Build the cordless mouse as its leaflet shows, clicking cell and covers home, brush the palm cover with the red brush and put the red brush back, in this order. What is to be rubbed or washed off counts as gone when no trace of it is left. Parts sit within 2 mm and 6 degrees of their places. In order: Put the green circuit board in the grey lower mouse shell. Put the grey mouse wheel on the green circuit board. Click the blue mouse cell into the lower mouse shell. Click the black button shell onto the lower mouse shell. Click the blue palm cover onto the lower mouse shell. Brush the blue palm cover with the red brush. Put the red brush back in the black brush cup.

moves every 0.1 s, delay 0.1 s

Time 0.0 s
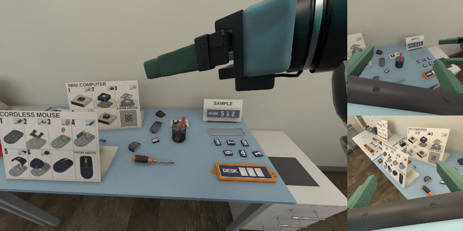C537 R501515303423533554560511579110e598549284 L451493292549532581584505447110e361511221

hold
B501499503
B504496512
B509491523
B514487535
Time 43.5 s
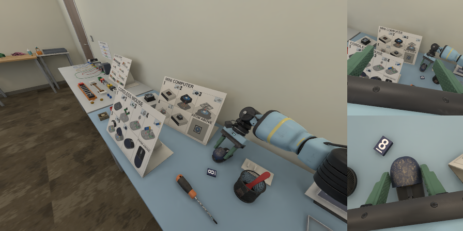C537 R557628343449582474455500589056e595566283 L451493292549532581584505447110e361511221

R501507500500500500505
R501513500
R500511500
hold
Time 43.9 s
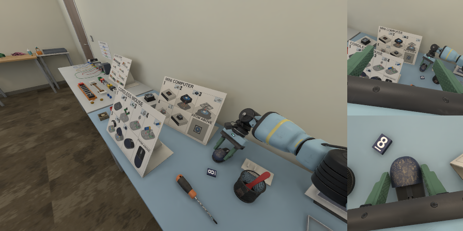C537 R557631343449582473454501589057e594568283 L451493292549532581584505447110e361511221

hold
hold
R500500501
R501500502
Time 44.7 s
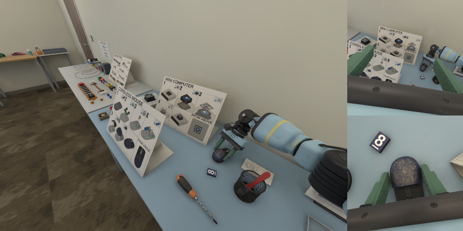C537 R557632343449582474454500589057e594568283 L451493292549532581584505447110e361511221

hold
R499500499499500501500
R499500498
hold
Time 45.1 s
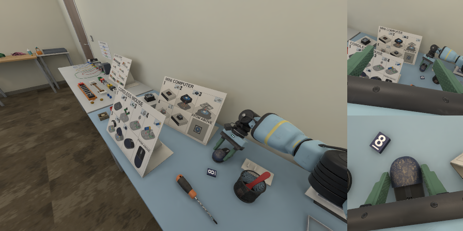C537 R557632343448582474454500589057e594568283 L451493292549532581584505447110e361511221

hold
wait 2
R500502500
R500504500
R500505500500499499500
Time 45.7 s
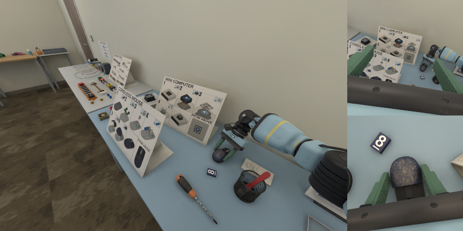C537 R557632343448581474454500589057e593569283 L451493292549532581584505447110e361511221

R500505500
R500505500500500500500
R501505500
R500504500
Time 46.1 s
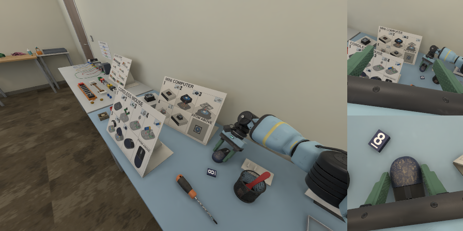C537 R557634343449582473454500589057e592569283 L451493292549532581584505447110e361511221

R500505500
R500507500
R500509500
R500511500
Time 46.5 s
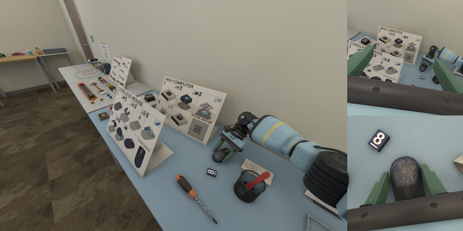C537 R557635343448581473454500589057e591570284 L451493292549532581584505447110e361511222

R500512500
hold
hold
hold
R500505500
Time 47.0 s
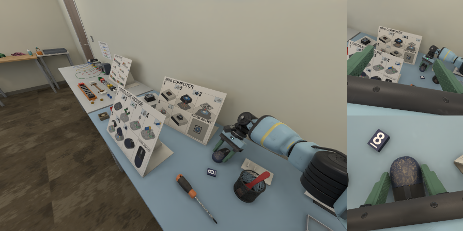C537 R557635343448581473454500589057e590570285 L451493292549532581584505447110e361511222

R500500500500500500500
R500499500
R499499500500500500515
hold
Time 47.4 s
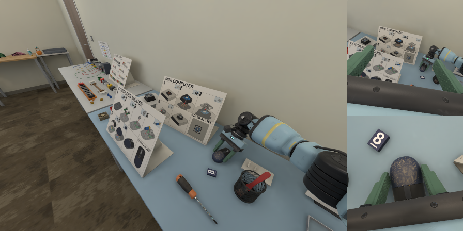C537 R557635343448581473454501589057e591570283 L451493292549532581584505447110e361511221

hold
hold
hold
hold
R500491499
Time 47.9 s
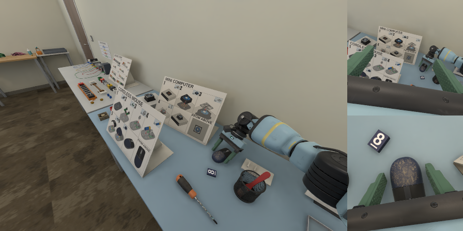C537 R556635343448581473454501589072e591570284 L451493292549532581584505447110e361511221

R501481499
R503475497500502499500
R506473493501503498466
R513470486502504497500
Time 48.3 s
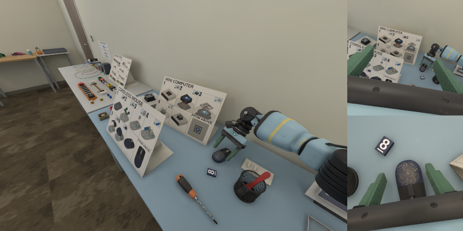C537 R558625341449582474456501590068e600565281 L451493292549532581584505447110e361511221

R519470477502505495500
R524471470503506494500
R527472467503507493500
R529474464502508493500
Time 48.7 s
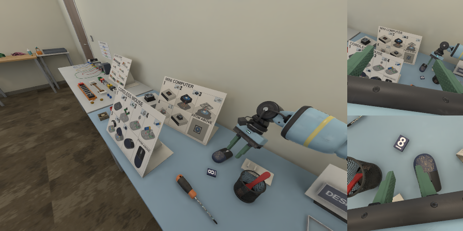C537 R566614331454587482463500593038e615559272 L451493292550532581584505446110e361511221

R529477463502508493500e536481459
R530481461502507493500e532483458
R530486461501506493500e527488458
R524495467501505495500e520494464
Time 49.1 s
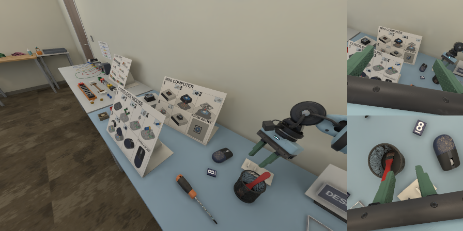C537 R578604315462592490474500597038e631551254 L451493292550532581584505446110e361511221

R516502477501503497500
R508506486500502498500
R503503495
hold
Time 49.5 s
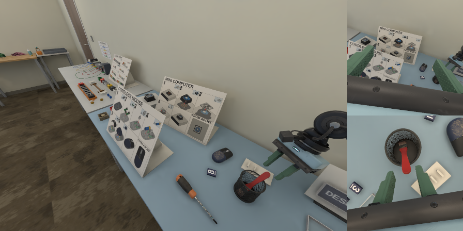C537 R584605306466594493479500598038e638549241 L451493292549532581584505447110e361511221

hold
R500503502499497500500
R500507503499495499500
R497513501500496499500
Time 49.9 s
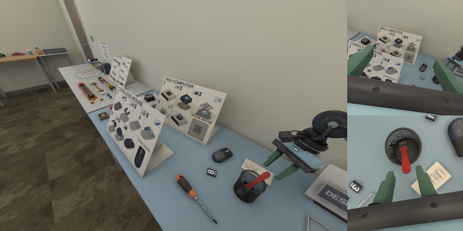C537 R584606307467594491475501597038e637550243 L451493292549532581584505447110e361511221

R495517499500498500500
R495517498
R495514499
R497509500
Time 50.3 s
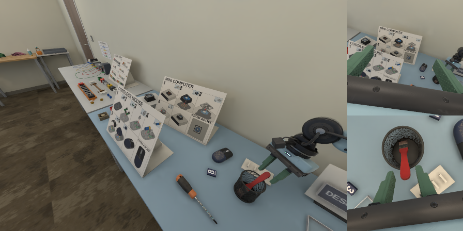C537 R583612306467594490473501596038e636552244 L451493292549532581584505447110e361511221

R499503500
hold
R500500500500500500462
hold
